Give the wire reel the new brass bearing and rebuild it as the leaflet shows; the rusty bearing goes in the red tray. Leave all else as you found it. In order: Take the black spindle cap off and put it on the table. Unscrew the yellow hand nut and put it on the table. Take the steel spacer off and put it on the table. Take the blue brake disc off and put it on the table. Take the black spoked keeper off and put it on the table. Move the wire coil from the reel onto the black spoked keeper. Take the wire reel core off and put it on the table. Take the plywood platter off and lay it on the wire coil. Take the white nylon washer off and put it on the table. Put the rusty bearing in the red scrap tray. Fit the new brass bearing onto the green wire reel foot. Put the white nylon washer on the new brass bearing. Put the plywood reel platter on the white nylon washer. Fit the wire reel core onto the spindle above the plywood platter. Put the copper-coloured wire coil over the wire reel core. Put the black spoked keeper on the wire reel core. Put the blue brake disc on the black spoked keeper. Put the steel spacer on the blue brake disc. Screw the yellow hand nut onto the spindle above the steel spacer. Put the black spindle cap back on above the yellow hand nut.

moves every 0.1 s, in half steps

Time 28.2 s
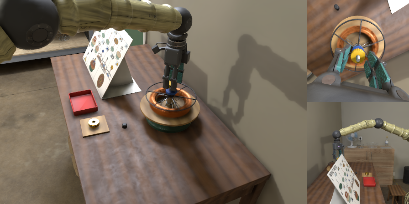C537 R523625455500600500550500586050e441539371

R498498500500600500500
R498498500500600500500e490496515
R498498500500598500500
R500498500500586500500
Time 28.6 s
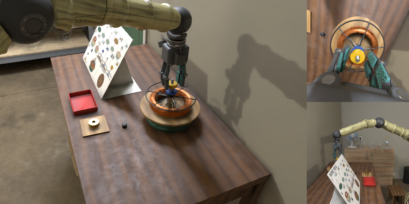C537 R523625455500600500596500527050e438538375

R500498500500568500500
R498500502500538500500
R498500500500512500500
hold
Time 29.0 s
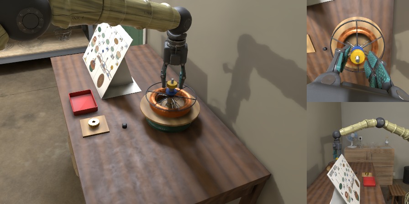C537 R523625455500600500600500495050e436538377

R500498500500500500476
hold
hold
hold
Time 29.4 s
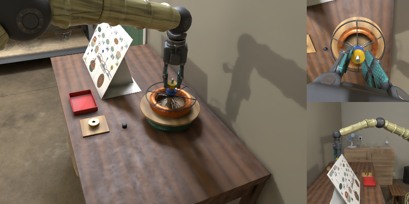C537 R522625455500600500600500495035e436538377

hold
hold
R502500500500472498500
R502498500500440498500
R502498500500418500500
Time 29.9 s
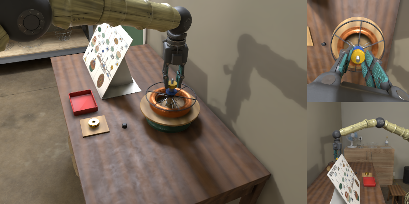C537 R522625455500600500599500516035e437538376

R502498500500404500500
R502498498500398498500
R502500498500398498500e520504475
R502500498500396498500
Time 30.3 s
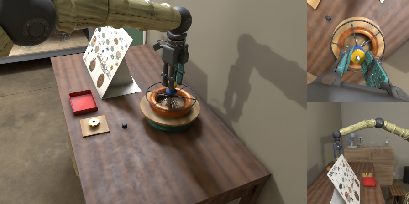C537 R522625455500600499561501579035e441539372

R502500498500396500500
R502500500500398500500
R502500500500398500500
R502500498500396500500
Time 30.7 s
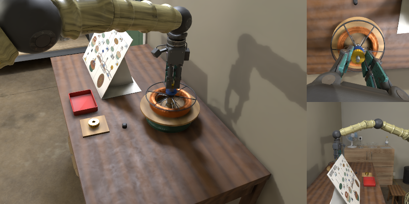C537 R522625455500600500487500599035e444541369

R502500498500396498500
R502500498500398498500e517508480
R502500498500398500500
R502500498500396500500
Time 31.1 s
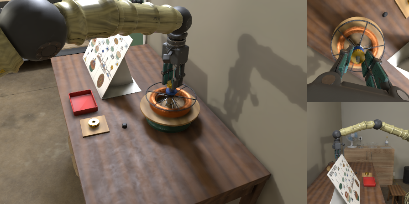C537 R522625455500600500421500561035e447543365

R502500498500396498500
R502500498500398498500
R502500498500398500500e514516484
R502500498500396498500
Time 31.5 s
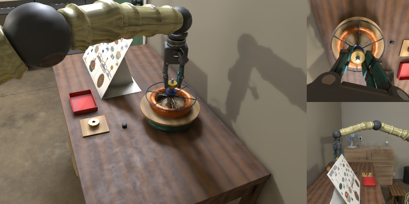C537 R522625456499600500401499487035e450545362

R502500498500396498500
R502500498500398498500
R502500498500398498500
R502500498500398498500e512514488
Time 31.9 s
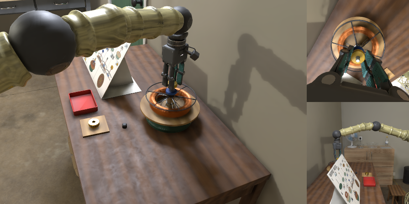C537 R522625456499600500439500421035e452547360

R502500498500396498500
R502500498500396498500
R502500498500400498500
R502500498500414498500
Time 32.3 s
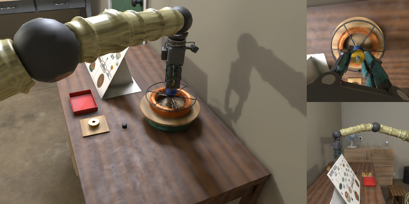C537 R522625456499600500512500401035e454550359

R502500498500430498515e510512489
R502500498500460498500
R500500498500486500500
hold
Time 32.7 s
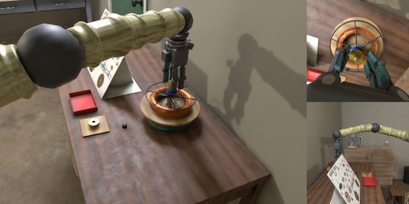C537 R523625455500600500544500410050e455552357

hold
hold
hold
R500500500500528500500
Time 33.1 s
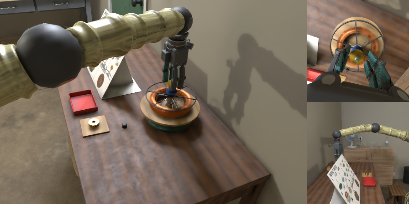C537 R523625455500600500544500410050e455552357

R500498500500560500500
R498498502500582500500
R498498502500596500500
R500500500500600500500
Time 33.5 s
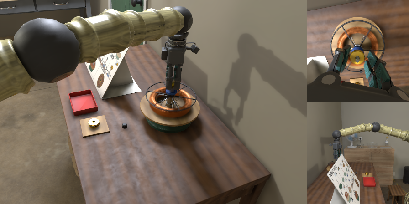C537 R523625455500600500487500401050e453549359

R500498500500602500500e493490503
R498498500500602500500
R498498500500602500500
R498498502500602500500
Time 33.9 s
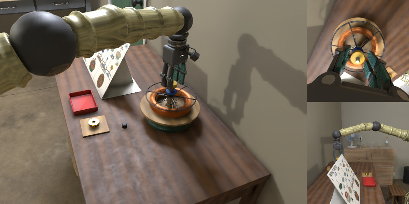C537 R523625455499600500421499439050e451547361

R500498500500602500500
R500498500500602500500e491492505
R498498500500602500500
R498500500500602500500
